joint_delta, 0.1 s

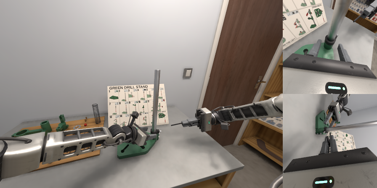R joints -15 109 -32 84 24 76 140, 380 -423 133, 43 87 -24, 10 22 97, 4. L joints 89 -5 -111 73 -88 7 4, 459 -263 76, 19 -86 -47, -98 -22 0, 55. Torso joints 355. Base. Head -27 21. Camera 123 -42 448, 83 -42 -35, -45 -89 0

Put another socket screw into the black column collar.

R462490534485512507589496 B500500500
